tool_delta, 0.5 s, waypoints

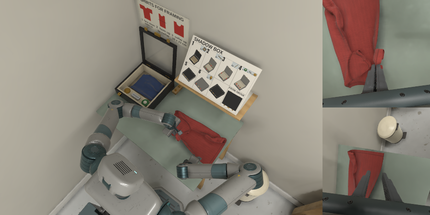R 101 1465 432, 36 82 44, -52 57 -64, 38. L -38 1471 636, 10 99 11, -63 15 -76, 3. Base. Camera 1565, -8 87 49, 100 9 0

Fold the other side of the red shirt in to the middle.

R500500501500501500500 L499465491501500500498 B501500500
